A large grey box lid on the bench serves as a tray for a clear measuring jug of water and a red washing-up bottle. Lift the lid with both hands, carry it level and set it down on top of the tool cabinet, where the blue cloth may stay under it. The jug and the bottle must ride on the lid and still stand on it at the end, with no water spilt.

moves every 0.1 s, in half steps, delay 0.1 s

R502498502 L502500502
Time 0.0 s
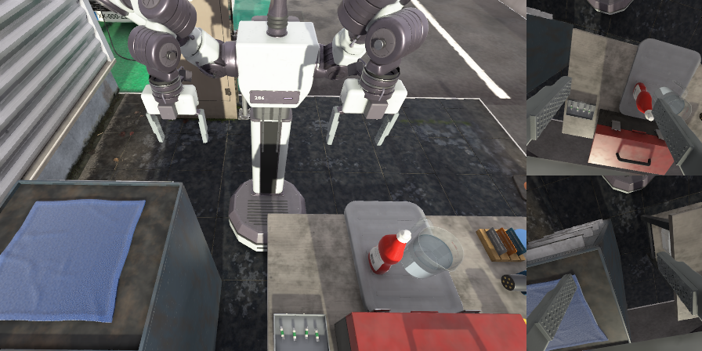C552 R445622378500600500600500499104e412551429 L550608363500600500600500499104e573541423

R497500507 L501500504500500502500
R491504515500502498500 L501504504499498506500
R473510534503508494500e474500530 L501512504499496514500
R454518559508512489500e457500557 L502520502498492522500
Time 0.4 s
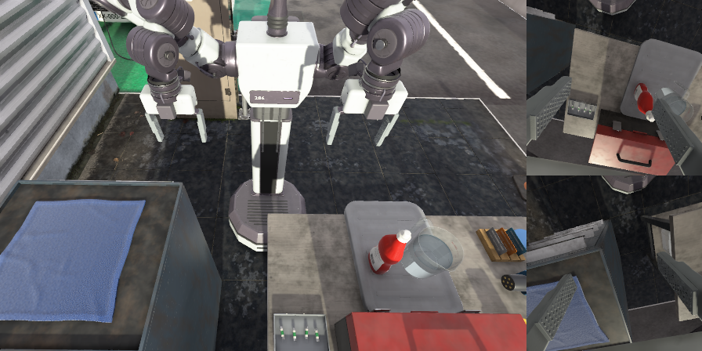C552 R443623380502600501600498497104e409551432 L550609363496600500600504500104e578542423

R441526576511516486500e443504577 L502526502498490532500
R439532586512516482500e436516582 L502528502497488538500
R441534585512516480500e438526580 L504528503497488540500
R448536580512512480500e442534570 L506526501495486538500
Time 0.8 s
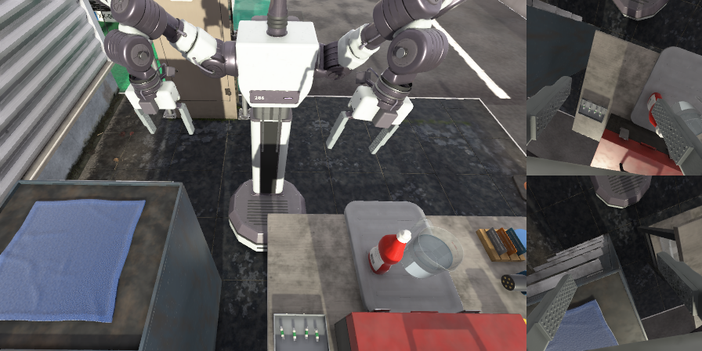C552 R431629396514599507598487485104e396554449 L550615363473596497596527507104e600552422

R458536573510510478500e449536564 L510524500495486538500
R467536567510508478500e452540558 L513524498497486540500
R479532559508506477500e461540547 L514520501497486538500
R486530550506502479500e464540538 L516516501498486532500
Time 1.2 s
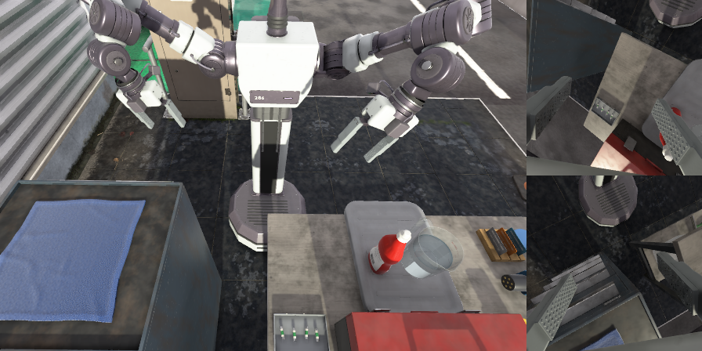C552 R424637409531594512594472478104e386563462 L552620362449586491584552516104e621567425

R495524540506502481500e470536527 L516512501497488526500
R498522532503500482500e478532520 L514510503498490524500e548562513
R501518525503500486500e485526515 L510508502498492520500e540568505
R504516521502498488500e487522514 L512508502499492518500e535568500
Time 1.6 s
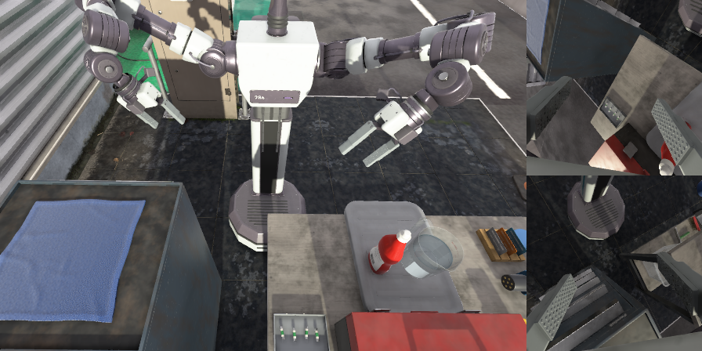C552 R423642416543589514589461477104e380570468 L555622362437576485573565521104e632580428

R509514518502500488500e486522510 L512508502497494516500e528564501
R511514516500500488500e484526509 L514506503497494516500e524560504
R511514516499498486500 L512504502497494514500e522556504
R512512514498498487500 L514504503499492514500e520558504
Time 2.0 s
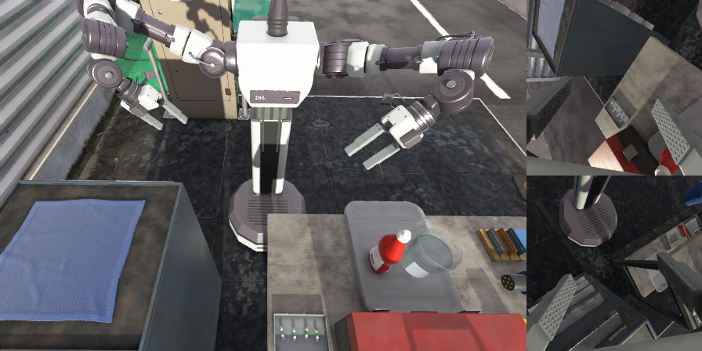C552 R425645418550585515586453477104e377576471 L557624362430569481565573523104e637592429

R512512512500498488500 L511504504499494514500e516556503
R514514511500498488500 L514506503499494514500e517556507
R516514511498498487500 L514506503497494514500e513552508
R518512512498498487500 L516504503497492514500e512550512
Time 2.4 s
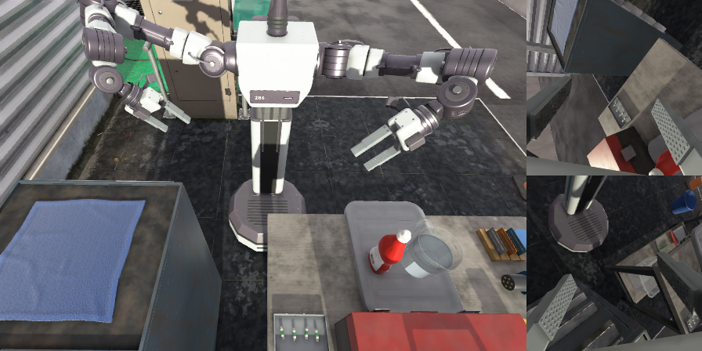C552 R427648420557580515581446479104e374583472 L560625362424561477556579525104e641603431

R521512510498498487500 L515504505497492514500e512552512
R521514510496496487500 L515504505499494514500e508548512
R521512508496496487500 L516504503500494512500e508544510
R521512506496498487500 L516504503498494512500e506544513
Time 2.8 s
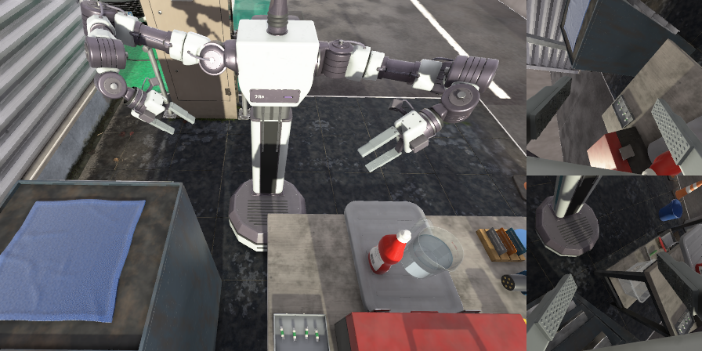C552 R432650422564575515577438482104e371591474 L563626363420554473548584527104e643613434

R526510505496498487500 L516500503498494512500e503540515
R531514506497498485500 L519504506497492514500e506548520
R536514505495496485500 L523504506497492516500e508548524
R542516502493496482500 L527508507499490518500e509550530
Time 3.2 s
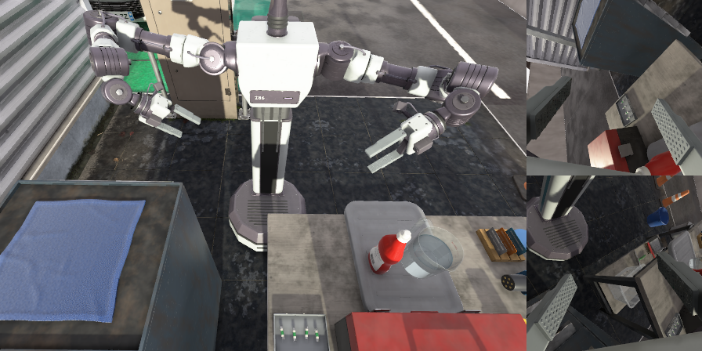C552 R437653422571569515570431485104e370597474 L567627363417546468538588528104e645622438

R549518499492496480500 L529508506499490518500e506550534
R553518498492498480500 L531508508497490518500e505552540
R558518495490498478500 L531508508497490518500e504546542
R560518493490498478500 L533510510497490518500e504544545
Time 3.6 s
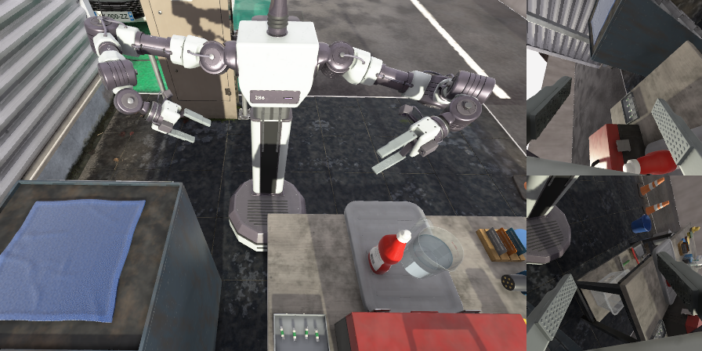C552 R446656421578561513562422490104e369600474 L572628364415537462527592528104e646629444

R567518490488498477500 L537510511497488518500e501544547
R574518487486498477500 L541512512497488518500e497550548
R585518483484498477500 L544514512495486517500
R595520479484500475500 L550518516495486517500
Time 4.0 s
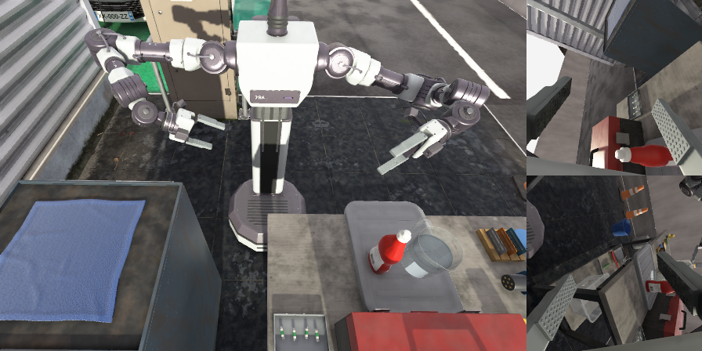C552 R463661418588547510547412499104e368612467 L581631366415523453511596527104e646642456

R605520473482502474500 L554520518493484517500
R610520470482504474500 L557522521493484517500
R612520468482506476500 L556524525493482513500
R612518468484506477500 L556526525494482511500
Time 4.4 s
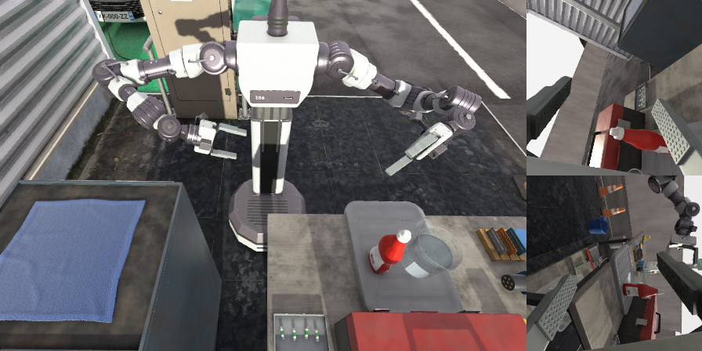C552 R484665412595531504531405509104e371634455 L592636369419512443497597524104e641656466

R612516468486508479500 L556528527492482509500
R610514466487510481500 L556532527492482509500
R613514464489514482500 L555534531493482507500
R613514464491514482500e585608451 L557536531491480502500
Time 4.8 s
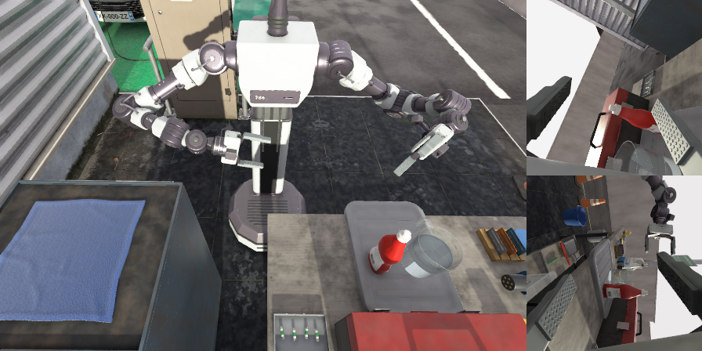C552 R507668405598518496518403516104e384659442 L604642375426504432489598518104e635665476

R613512464493516484500 L556540535492480500500
R611510464495518485500 L558544537492478499500
R611510464499518486500 L558550539491476496500
R611510464503520486500 L561556542491472494500
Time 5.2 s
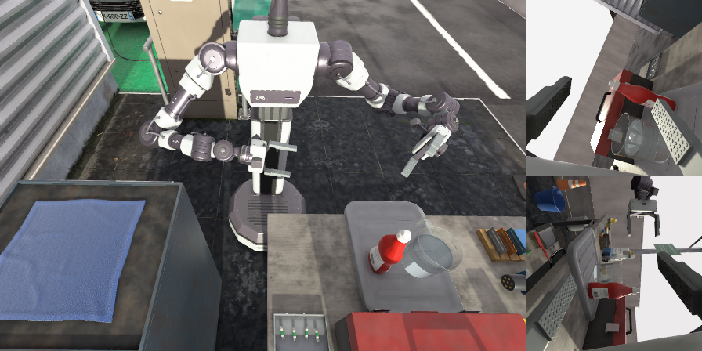C552 R530670398599506485509402517104e404678435 L616651381438500422488599510104e629671487

R609508464508522487500 L561560546492470490500
R606506467512524488500 L562566548492468488500
R597506470516522491500 L560568550492466486500
R586504476518520493500 L554566549495468485500
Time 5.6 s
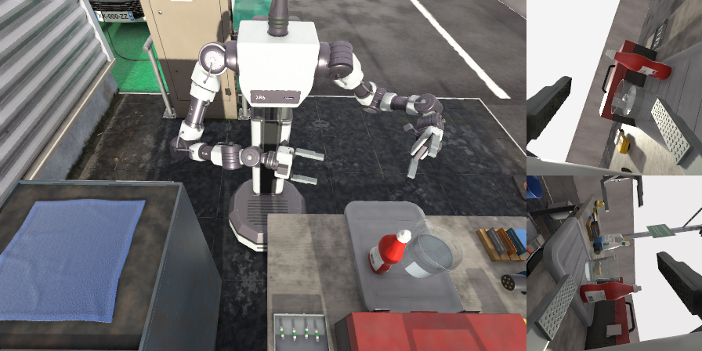C552 R549671391596500473503401510104e422690435 L628663389454499411493600503104e621676497

R561504481517516495500 L540548538496474487500
R534502490511510496500 L522530523500484492500
R513502494 L510512510
R502500498502502500500 L501502504500498498500
